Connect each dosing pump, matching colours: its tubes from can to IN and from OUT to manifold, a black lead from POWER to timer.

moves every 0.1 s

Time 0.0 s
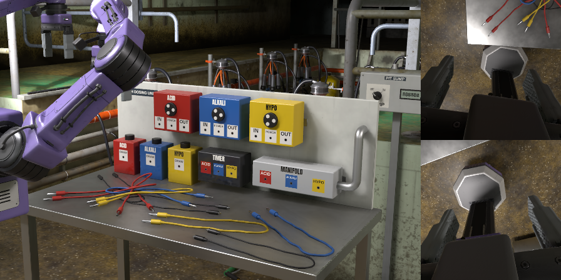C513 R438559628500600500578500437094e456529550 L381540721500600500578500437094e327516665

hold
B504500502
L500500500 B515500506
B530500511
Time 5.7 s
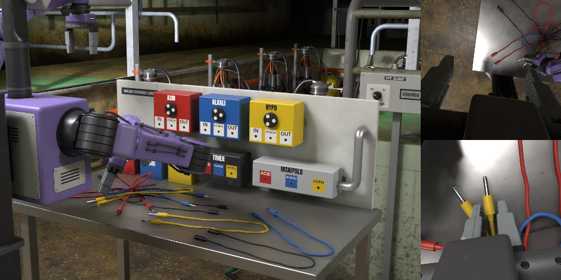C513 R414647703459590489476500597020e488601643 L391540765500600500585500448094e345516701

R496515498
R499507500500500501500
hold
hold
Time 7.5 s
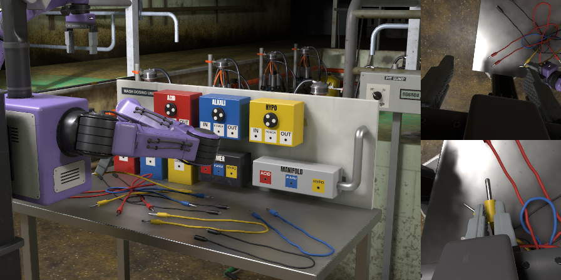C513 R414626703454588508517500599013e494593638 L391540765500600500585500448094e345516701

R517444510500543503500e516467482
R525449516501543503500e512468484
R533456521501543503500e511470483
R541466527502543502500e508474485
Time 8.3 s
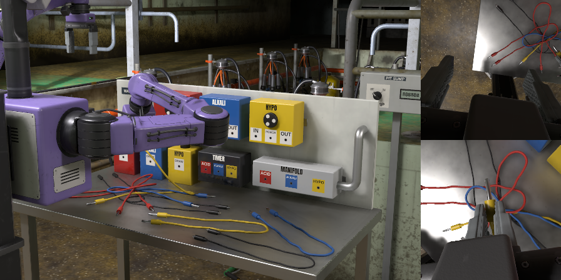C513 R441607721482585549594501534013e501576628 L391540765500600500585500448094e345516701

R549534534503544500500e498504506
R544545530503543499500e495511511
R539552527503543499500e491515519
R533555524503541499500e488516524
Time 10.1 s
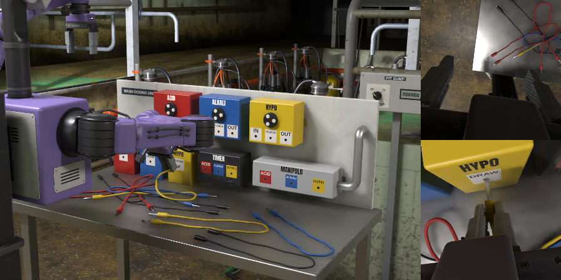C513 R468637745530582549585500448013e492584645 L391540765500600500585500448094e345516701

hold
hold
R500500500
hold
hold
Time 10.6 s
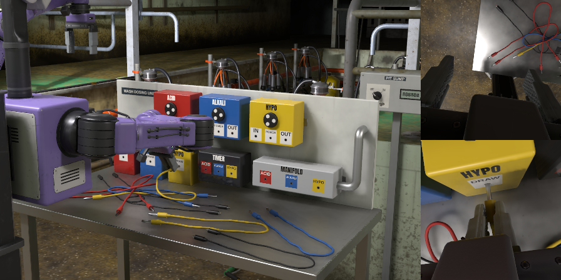C513 R468637746530582549585500448013e491584645 L391540765500600500585500448094e345516701

R503500505e498504502
R506500510e496503505
R509500514e494505507
R511499517
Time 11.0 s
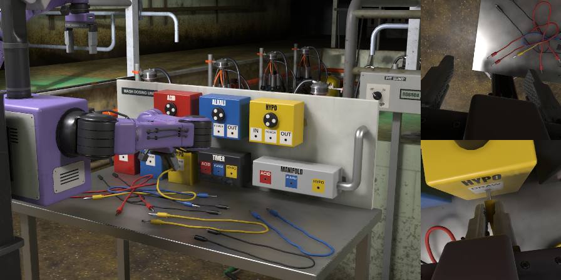C513 R470637748530583548585500448013e490585646 L390540764500600500585500448094e345516701

R512500519
R513500520
R513500520
hold
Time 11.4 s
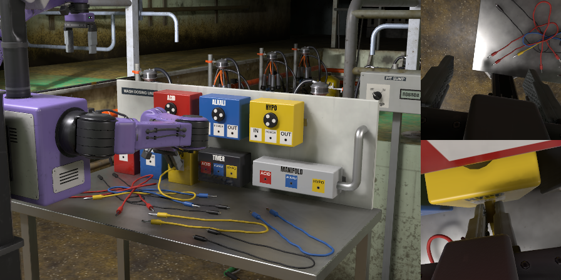C513 R471637751529584546585500448012e488585648 L390539763500600500585500448094e345516701

hold
hold
hold
R503500504
R499500498
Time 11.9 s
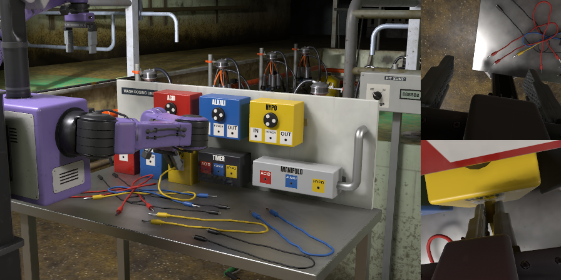C513 R471637751529584547585500448012e488585649 L390539763500600500585500448094e345516701

R498500497
hold
hold
hold
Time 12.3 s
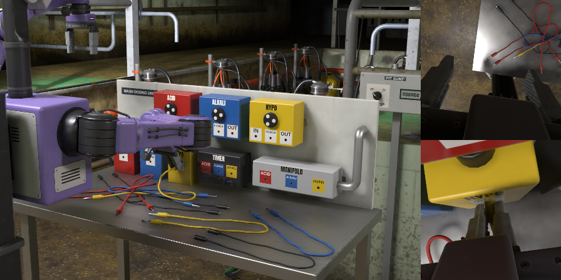C513 R472637750530582549585500448012e490585647 L391540765500600500585500448094e344516702

R498500498 L500499499
R500499500
hold
hold
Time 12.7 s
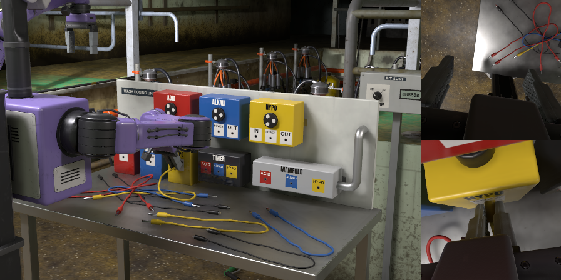C513 R472637750530582549585500448012e489585647 L391540765500600500585500448094e345516701

L500500500
R500500500
hold
hold
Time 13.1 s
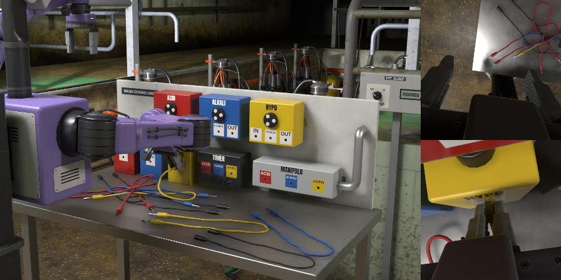C513 R472637750530582549585500448012e489585647 L391540765500600500585500448094e345516701

hold
R500500499500500500517 L500501499500501500500
R499500498 L498507496500505500500
R498500497 L496515492499511501500
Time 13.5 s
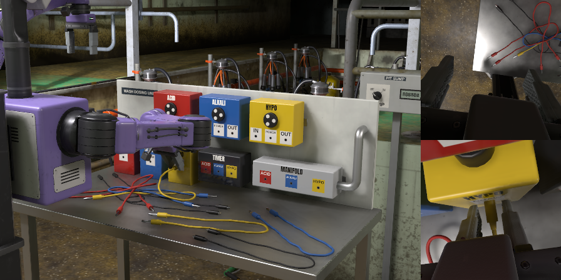C513 R472637750530582549585500448029e490585647 L391541764500600500584500446094e344515701

L491529486498521502500
R498499498 L489541480497529503500
R498495496 L486551476497536503500
R495489492 L486555474497539504500
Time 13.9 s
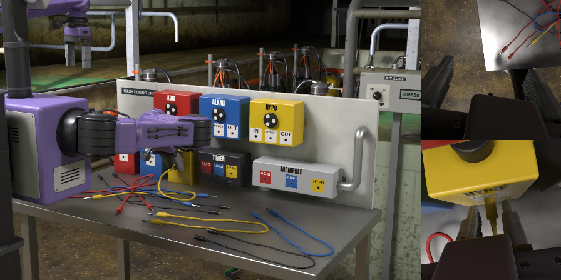C513 R471637749530582549585500448029e490584647 L387554758497600498564500423094e335511696

R494481485499503500500 L485556473497540504500e464498500
R493477478498507501500 L485556473498541505500e466502504
R499480474497517503500 L485554474498540505500e468505508
R507487473495527505500 L486551477499537504500
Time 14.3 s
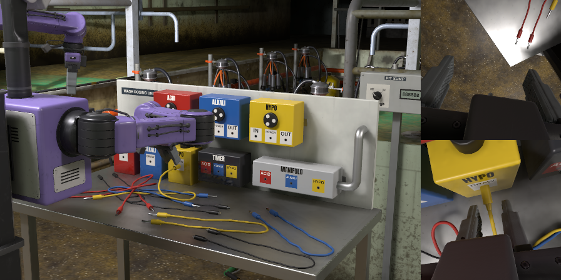C513 R469630743533583545581500441029e492580645 L382574749490599499519501402094e323511697

R515496473494536506500e495487507 L490540481499529504500
R519501473493541508500e494489508 L493529487500520503500
R519504473494543509500e495490506 L497515493500511502500
R519503473495544510500e496490505
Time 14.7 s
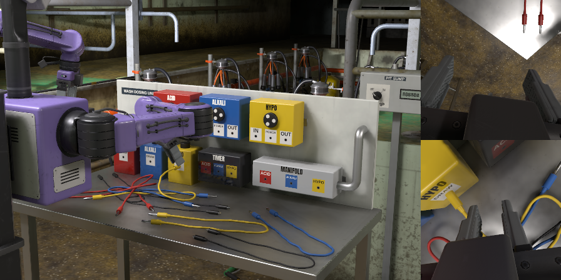C513 R475629733540589522546501411029e491576646 L379586744486599502489500401094e317513699

R518504473496544510500
R518504474497544511500
R517503476499543511500e503491495
R515503478501540510500
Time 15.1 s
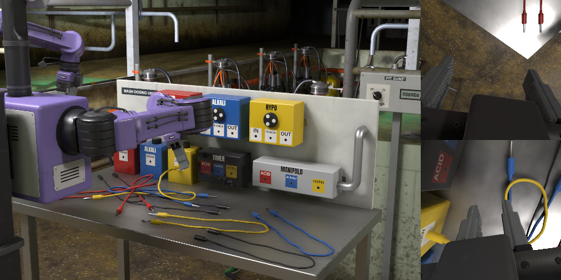C513 R481630724533594498494500400029e491571646 L379586744486599502489500401094e317513700

R511502483501531507500
R508501488501522505500e503489494 L500499500
R504500494500512503500e500489498
hold
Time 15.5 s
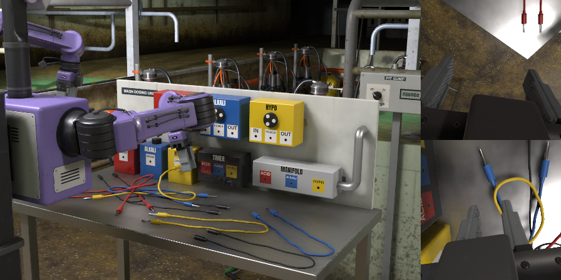C513 R484631719524597490462500407029e492569644 L379586744486599502489500401094e317513699

hold
hold
hold
R505508498499497495500e498498503
R511517496496494489500e495495505
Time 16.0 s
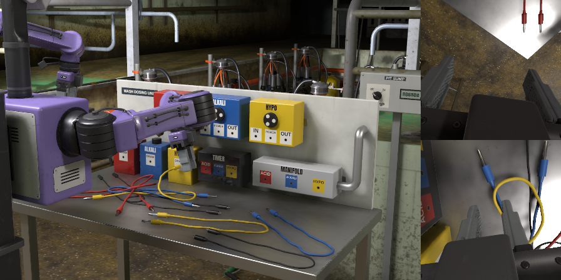C513 R485632719525596490462500407029e492568644 L379586744486599502489500401094e317513699

R521531493493489479500e493502509
R527539491492485473500e492510513
R525541492493485474500e494516510
R520535494495489480500e495516508
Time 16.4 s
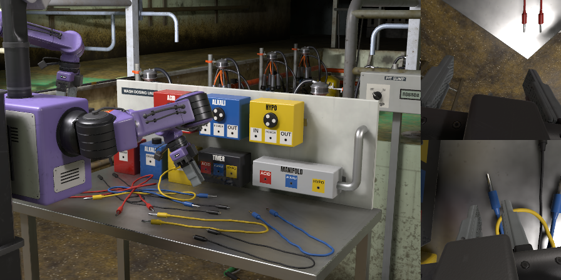C513 R493644716552584487477500403029e489570648 L379586744486599502489500401094e317513699

R510525497498494488500e496513506
R504515498e498508503
R500507499
R500502500500500500470
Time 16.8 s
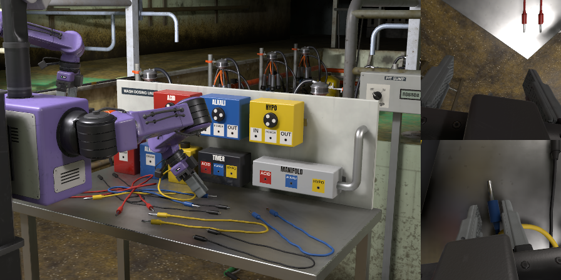C513 R495651715561578489482500402029e488573649 L379586744486599502489500401094e317513699

hold
hold
hold
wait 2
R500491500
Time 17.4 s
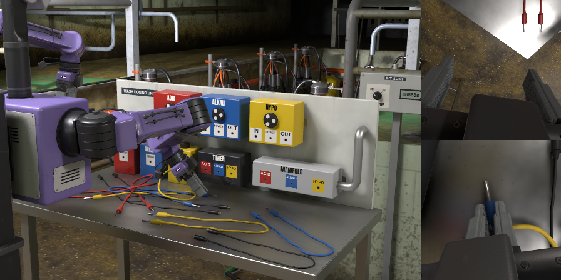C513 R495651715561578489482500402013e488574649 L379586744486599502489500401094e317513699

R499480500
R496461502e501480496
R490446505500499500500e499473496
R481437512500495500500e494470500
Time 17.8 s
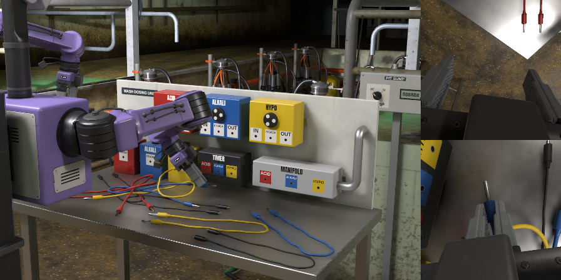C513 R494640716561578489483500402013e488568648 L379586744486599502489500401094e317514699

R471438519500489499500e489470504
R459447527499480499500e486477508
R450456533499473499500e484483511
R442470537500468500500e484495515
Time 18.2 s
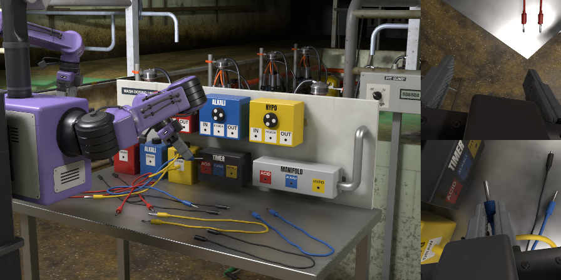C513 R481620724563578502503499400013e484559650 L379586744486599502489500401094e317513699

R438481540501466500500e484504517
R435496541501465500500e482511520
R435507542501464499500e482519521
R436521540501464499500e482526521
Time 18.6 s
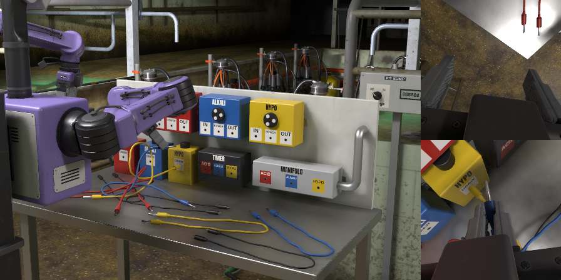C513 R459616739557578527544500410013e477561657 L379586744486599502489500401094e317513699

R440532538501464500500e486532517
R451543532501466500500e491535512
R463547528501468500500
R481541524501476500500
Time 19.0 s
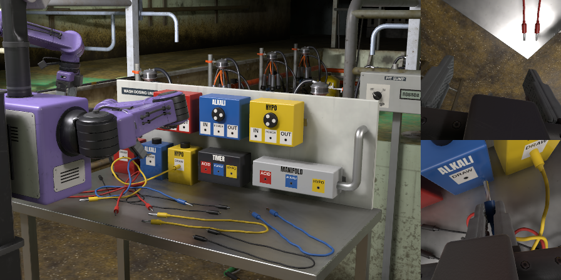C513 R440629751542577548577499436013e473572663 L379586744486599502489500401094e317513700

R494530522501484500500
R504516518501492501500
R506508513
R506502507
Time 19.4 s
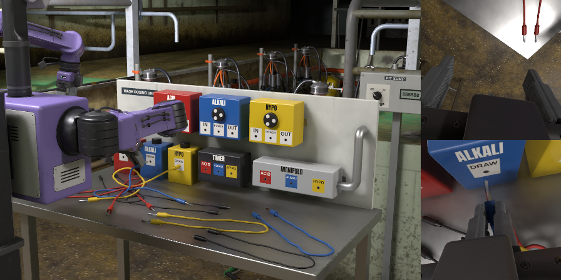C513 R439636758533577555585500448013e472577663 L379586744486599502489500401094e317513700

R503501503500500500500
R501500500
hold
hold
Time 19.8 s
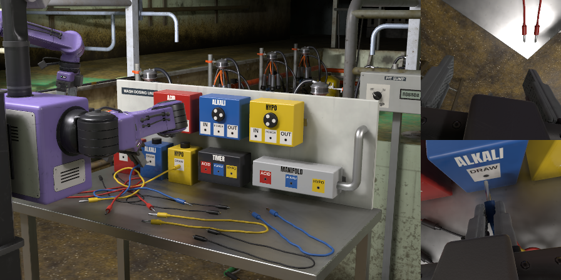C513 R440637759533577555585500448013e472577663 L379586744486599502489500401094e317513700

hold
hold
hold
hold
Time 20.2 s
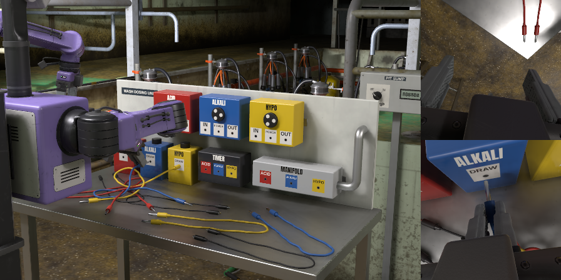C513 R440637759533577555585500448013e472577663 L379586744486599502489500401094e317513700

hold
hold
hold
hold
